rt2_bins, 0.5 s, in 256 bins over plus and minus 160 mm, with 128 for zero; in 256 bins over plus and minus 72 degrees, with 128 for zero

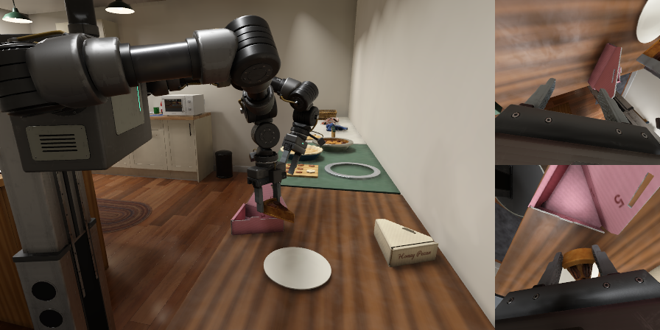R 498 1 974, 4 -6 -100, 82 57 0, 55. L 589 209 1016, -36 -21 -91, -53 -75 39, 80. Base. Camera 404 -761 1320, 4 96 -28, 100 -5 -2

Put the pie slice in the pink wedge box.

0 89 179 122 128 128 184 134 128 128 128 128 128 128 69 128 128 128
